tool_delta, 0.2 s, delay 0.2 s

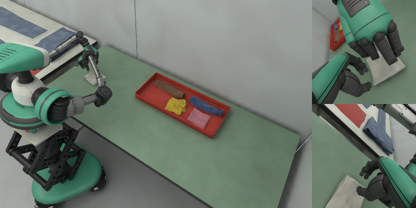R -491 1169 1352, 9 99 11, -77 -1 64, 26, tips 15 26 125, 24 67 125, 6 67 125, -10 40 66, -21 39 59. L -456 1182 1438, 2 100 1, -79 1 62, 26, tips 15 -27 125, 24 -68 126, 7 -68 126, -9 -40 66, -22 -39 60. Base. Camera 1274, 2 76 65, 100 -3 0

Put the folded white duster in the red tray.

R503518538500500497499t500500499i500500500m500500500r500500501l501499500 L502498529500500500501t500500500i500501500m500500500l500500500 B500500500
